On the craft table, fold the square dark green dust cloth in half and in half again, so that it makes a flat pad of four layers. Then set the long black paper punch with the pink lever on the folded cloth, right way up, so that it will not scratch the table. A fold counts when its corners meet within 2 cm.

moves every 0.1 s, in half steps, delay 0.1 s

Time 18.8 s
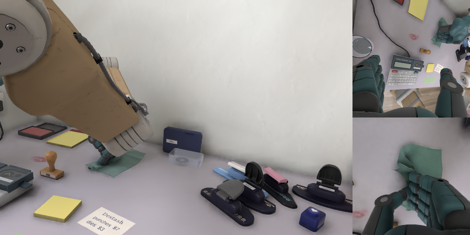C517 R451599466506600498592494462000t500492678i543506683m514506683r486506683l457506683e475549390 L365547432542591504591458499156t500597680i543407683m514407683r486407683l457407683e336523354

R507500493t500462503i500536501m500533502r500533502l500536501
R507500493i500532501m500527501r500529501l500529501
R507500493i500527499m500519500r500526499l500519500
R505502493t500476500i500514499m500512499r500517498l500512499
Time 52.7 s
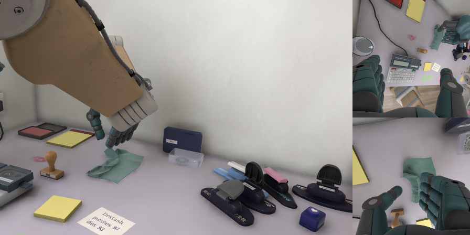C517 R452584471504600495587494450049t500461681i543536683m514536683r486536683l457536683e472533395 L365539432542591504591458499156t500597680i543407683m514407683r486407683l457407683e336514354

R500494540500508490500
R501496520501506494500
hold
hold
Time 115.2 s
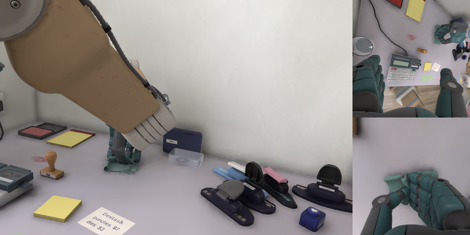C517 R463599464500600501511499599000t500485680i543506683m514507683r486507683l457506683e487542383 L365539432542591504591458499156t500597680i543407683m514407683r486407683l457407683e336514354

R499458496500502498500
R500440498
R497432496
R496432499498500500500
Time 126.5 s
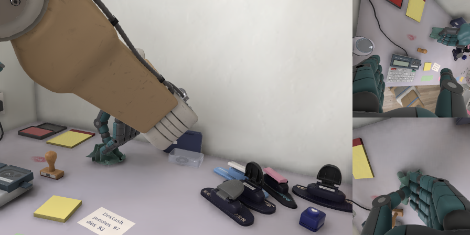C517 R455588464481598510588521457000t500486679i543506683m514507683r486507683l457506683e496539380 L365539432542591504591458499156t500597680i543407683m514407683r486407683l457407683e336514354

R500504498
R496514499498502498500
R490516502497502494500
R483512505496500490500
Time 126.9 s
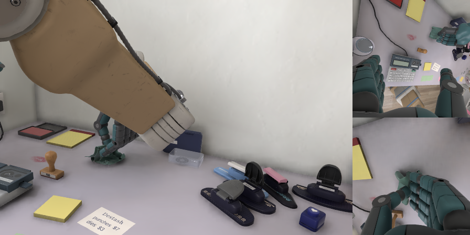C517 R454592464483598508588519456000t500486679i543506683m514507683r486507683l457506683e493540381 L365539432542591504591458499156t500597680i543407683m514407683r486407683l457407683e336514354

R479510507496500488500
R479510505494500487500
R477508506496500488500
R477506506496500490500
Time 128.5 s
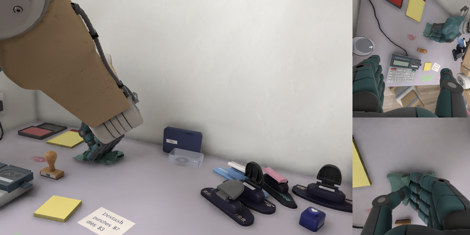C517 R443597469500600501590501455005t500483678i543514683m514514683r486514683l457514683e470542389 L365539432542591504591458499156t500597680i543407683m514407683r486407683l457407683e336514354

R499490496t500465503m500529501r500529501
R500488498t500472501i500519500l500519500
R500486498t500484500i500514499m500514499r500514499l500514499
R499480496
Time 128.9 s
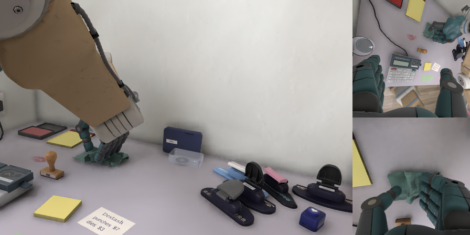C517 R443595469500600501589501455062t500454680i543542684m514542684r486542684l457542684e470541390 L365539433542591504591458499156t500597680i543407683m514407683r486407683l457407683e336514354

R497468496
R497456496
R495452497i500501500m500501500r500501500l500501500
R487452496
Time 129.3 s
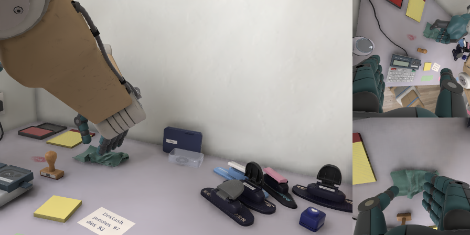C517 R442588469500600501589501455067t500452680i543545683m514545683r486545683l457545683e471539391 L365539432542591504591458499156t500597680i543407683m514407683r486407683l457407683e336514354

R473452496498500498500
R463454496
R461460496
R469468495
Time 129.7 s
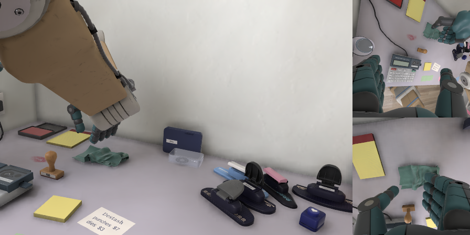C517 R436579469501600500589500455068t500452680i543545683m514545683r486545683l457545683e466536394 L365539433542591504591458499156t500597680i543407683m514407683r486407683l457407683e336514354

R483480495
hold
hold
hold
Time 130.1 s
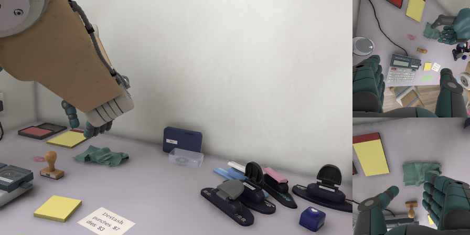C517 R433577469501600500589500455068t500452680i543545683m514545683r486545683l457545683e464535395 L365539432542591504591458499156t500597680i543407683m514407683r486407683l457407683e337514354

R503510483498500498500
R507526469497500496500
R512538458497502494500
R514538457497502494500
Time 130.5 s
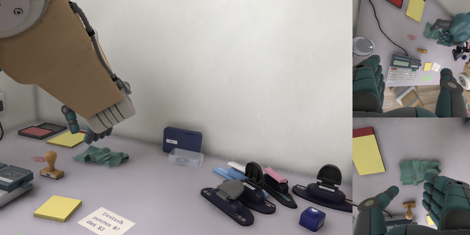C517 R435583462504600498589496455068t500452680i543545683m514545683r486545683l457545683e466540391 L365539432542591504591458499156t500597680i543407683m514407683r486407683l457407683e336514354

R512538458495500493500
R510538460
R508536470497500496500
R506532485
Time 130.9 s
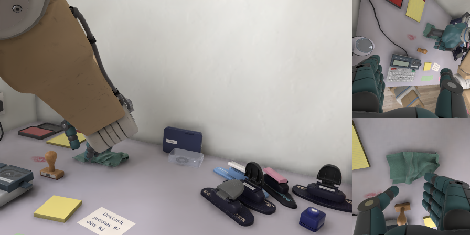C517 R438592456507600496589492455068t500452680i543545683m514545683r486545683l457545683e468547385 L365539432542591504591458499156t500597680i543407683m514407683r486407683l457407683e336514354

R501528494
R499524496
R499512496
hold
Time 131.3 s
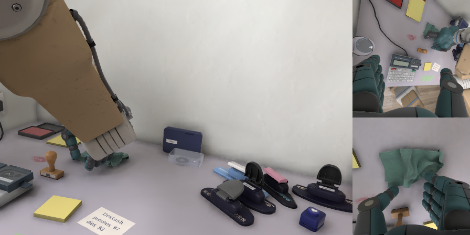C517 R438597455507600496589492455068t500452680i543545683m514545683r486545683l457545683e467549384 L365539433542591504591458499156t500597680i543407683m514407683r486407683l457407683e336514354

hold
hold
R499498496
hold
R500500498
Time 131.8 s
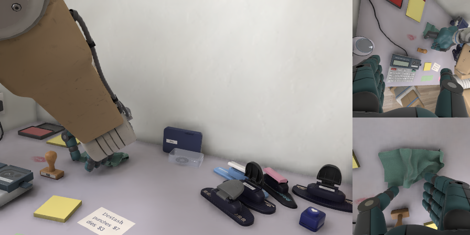C517 R438598455507600496589492455068t500452680i543545683m514545683r486545683l457545683e467549384 L365539432542591504591458499156t500597680i543407683m514407683r486407683l457407683e336514354

R500500498
hold
R499498496
R499500496
hold
R499500496
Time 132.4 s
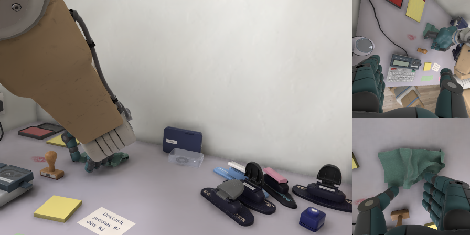C517 R438598455507600496589492455067t500452680i543545683m514545683r486545683l457545683e467549383 L365539432542591504591458499156t500597680i543407683m514407683r486407683l457407683e336514354

Rt500499500
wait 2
R502500498t500498500
R502500502
R503498506
R503498508
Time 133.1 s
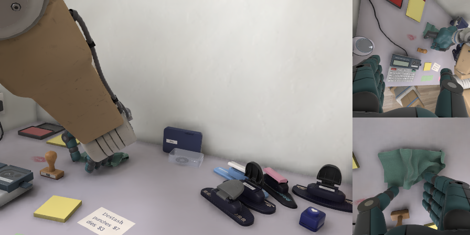C517 R438598456506600496589492455068t500452680i543545683m514545683r486545683l457545683e467549384 L365539432542591504591458499156t500597680i543407683m514407683r486407683l457407683e336514354

R503498508
R505498507500500498500
R505498507
R505498507
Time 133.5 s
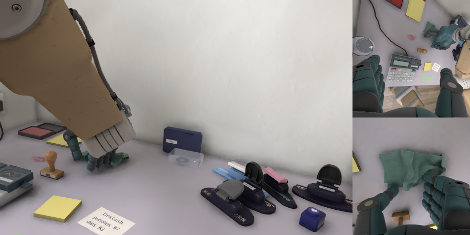C517 R439598458507600496589492455068t500451680i543545683m514545683r486545683l457545683e467547386 L365539432542591504591458499156t500597680i543407683m514407683r486407683l457407683e336514354

R503498506
hold
hold
Rt500499501
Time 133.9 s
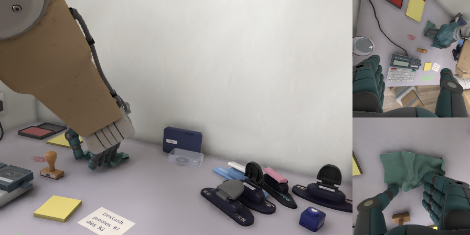C517 R439598460507600496589492455069t500451680i543545683m514545683r486545683l457545683e466546386 L365539432542591504591458499156t500597680i543407683m514407683r486407683l457407683e336514354

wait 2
R501478496t500505500i500495500m500495500r500495500l500495500
R500460498500498498500t500511500i500489500m500489500r500489500l500489500
R495458507500484498500t500512499i500488500m500488500r500488500l500488500
R492472513498470500500t500512500i500488500m500488500r500488500l500488500
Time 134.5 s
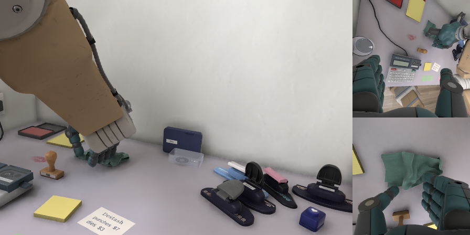C517 R439594460507600496590492457057t500456681i543539683m514539683r486539683l457539683e466545388 L365539433542591504591458499156t500597680i543407683m514407683r486407683l457407683e336514354

R489484518498458500500t500512500i500488500m500488500r500488500l500488500
R487494522500450500500t500511500i500495500m500495500r500495500l500495500
R485496523500448500500t500505500i500495500m500495500r500495500l500495500
R487496522500450500500t500505500
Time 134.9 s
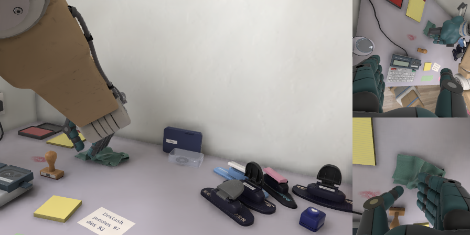C517 R436592466509600497599491495033t500468680i543527683m514527683r486527683l457527683e461541391 L365539433542591504591458499156t500597680i543407683m514407683r486407683l457407683e336514354

R485496523500450502500t500509497i500495499m500495499r500495499l500495499
R487496522500448500500t500502500i500499500m500499500r500499500l500499500
R488496524500448500500t500507498i500498499m500498499r500498499l500498499
R485496523500448502500t500499501i500501501m500501501r500501501l500501501
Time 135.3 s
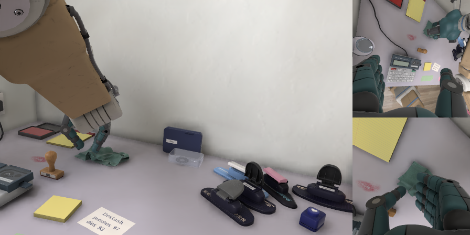C517 R434592471509600499595492529026t500473680i543524683m514524683r486524683l457524683e457537394 L365539432542591504591458499156t500597680i543407683m514407683r486407683l457407683e337514354

R487496522502448502500
R487494522502450500500
R491496518500458500500
R492494511500468500500
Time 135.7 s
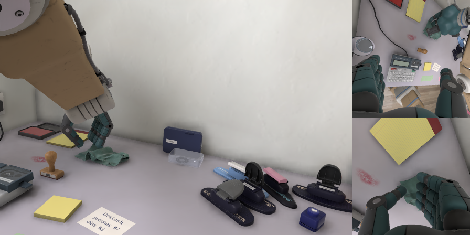C517 R431592478508600502575493565027t500473680i543525684m514525684r486525684l457525684e453533397 L365539432542591504591458499156t500597680i543407683m514407683r486407683l457407683e337514354

R497496505502482500500
R498494498
hold
hold
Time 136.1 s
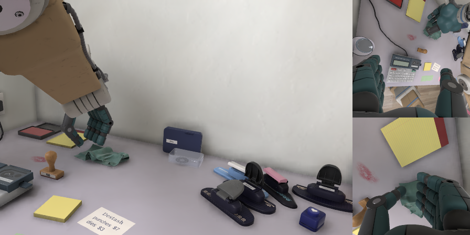C517 R430592479508600503570493571027t500472680i543525684m514525684r486525684l457525684e452533397 L365539432542591504591458499156t500597680i543407683m514407683r486407683l457407683e337514354

hold
hold
R499508496
R499520496
R499524494
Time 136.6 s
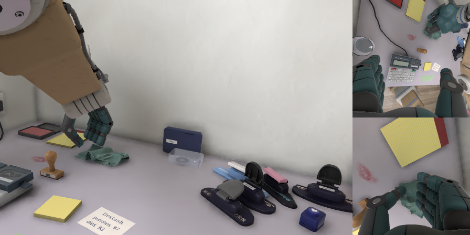C517 R430594479508600503570493571027t500472680i543525684m514525684r486525684l457525684e452533397 L365539432542591504591458499156t500597680i543407683m514407683r486407683l457407683e337514354

R501518494
R501508494
hold
R499494496
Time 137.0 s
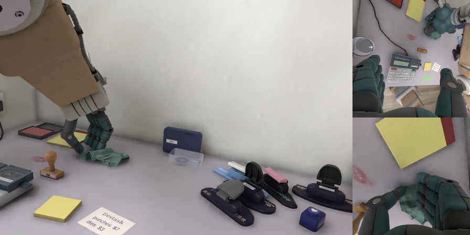C517 R430598479508600503570493571027t500472680i543525684m514525684r486525684l457525684e451534396 L365539432542591504591458499156t500597680i543407683m514407683r486407683l457407683e337514354

hold
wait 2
R499496494
R501500494
hold
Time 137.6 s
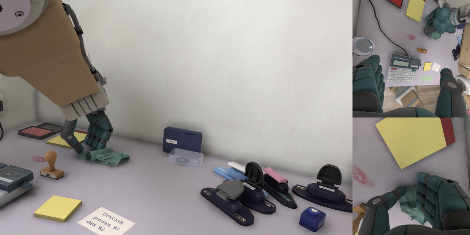C517 R430598479508600503570493571027t500472680i543525684m514525684r486525684l457525684e451534396 L365539432542591504591458499156t500597680i543407683m514407683r486407683l457407683e337514354

R501500496
R499500496
Rt500499500
hold
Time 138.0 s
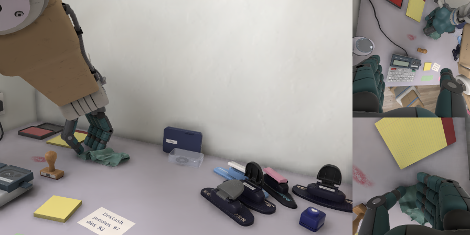C517 R430599479507600503570493571027t500472680i543525684m514525684r486525684l457525684e451533397 L365539432542591504591458499156t500597680i543407683m514407683r486407683l457407683e337514354

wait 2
R501500496500500502500t500493501i500505500m500505500r500505500l500505500
R505500495t500485501i500511500m500511500r500511500l500511500
R506500497500502502500t500477500i500515500m500515500r500515500l500515500
R506500497499502504500t500474499i500514499m500514499r500514499l500514499
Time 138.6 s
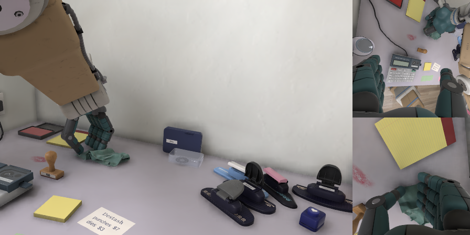C517 R431599479506600503570494571039t500467680i543532684m514532684r486532684l457532684e452533397 L365539432542591504591458499156t500597680i543407683m514407683r486407683l457407683e337514354

R504500497t500476498
R504500497t500482499
R504498497500500500500t500488499i500502500m500502500r500502500l500502500
R506498497t500495500i500499500m500499500r500499500l500499500
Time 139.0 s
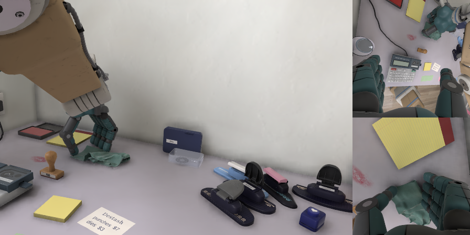C517 R432599480504600501570497571075t500443679i543543683m514543683r486543683l457543683e452531398 L365539433542591504591458499156t500597680i543407683m514407683r486407683l457407683e337514354

R506498497500500500500t500513500i500496500m500496500r500496500l500496500
R504498497t500526498i500491499m500491499r500491499l500491499
R504498497t500536494i500488498m500488498r500488498l500488498
R506498497t500528495i500489498m500489498r500489498l500489498
